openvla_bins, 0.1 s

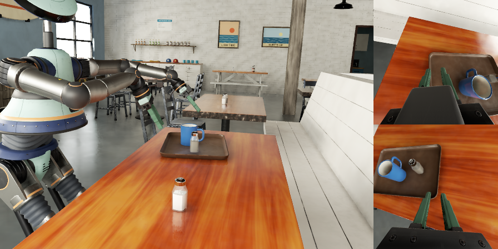R -108 -1 1412, 45 82 36, -5 42 -91, 26. L 60 -79 1817, 62 79 -5, -3 -3 -100, 25. Camera 439, 3 -98 -20

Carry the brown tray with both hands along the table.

done
